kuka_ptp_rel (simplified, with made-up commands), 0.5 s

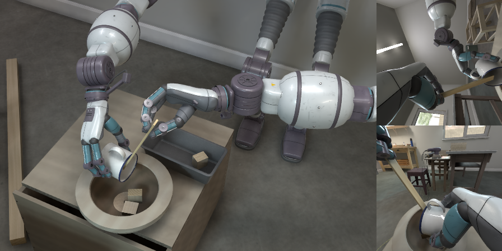R joints 38 42 -5 95 60 -44 21, 732 -385 500, 13 52 -84, 98 -18 4, 74, tips 21 10 153, 30 106 155, 6 104 154. L joints 89 20 -84 99 -43 -22 36, 747 -271 683, 88 -36 -29, 23 89 -40, 0, tips 22 -48 153, 29 -68 155, 6 -67 154. Torso joints 241. Camera 1464 14 1483, -68 -18 -71, -31 95 5

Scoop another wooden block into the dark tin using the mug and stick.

R: PTP_REL {A1 -0.96, A2 -2.90, A3 4.12, A4 -7.13, A5 25.02, A6 1.24, A7 -16.37}
R: GRIP(59.6)
L: PTP_REL {A1 12.48, A2 -2.88, A3 -9.97, A4 1.64, A5 14.93, A6 -6.19, A7 -8.04}
